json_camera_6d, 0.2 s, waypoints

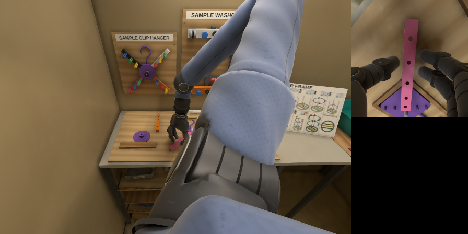R 16 131 925, -6 76 64, -70 -49 52, 31, tips 0 -28 177, 15 26 178, -15 26 178. Base. Head -70 37. Camera 1550, 0 -78 -62
{"arm": {"position": [0.016, 0.131, 0.925], "rotation": [-0.709, 0.422, -0.565, -0.703, -0.488, 0.517], "gripper": 0.031, "thumb": [0.000, -0.028, 0.177], "index": [0.015, 0.026, 0.178], "middle": [-0.015, 0.026, 0.178]}, "base": [0.000, 0.000, 0.000], "head": [-1.219, 0.650]}

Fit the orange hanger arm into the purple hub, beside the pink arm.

{"arm": {"position": [0.009, 0.105, 0.914], "rotation": [-0.681, 0.438, -0.587, -0.730, -0.470, 0.496], "gripper": 0.030, "thumb": [0.000, -0.027, 0.177], "index": [0.015, 0.025, 0.178], "middle": [-0.015, 0.026, 0.178]}, "base": [0.000, 0.000, 0.000], "head": [-1.218, 0.650]}
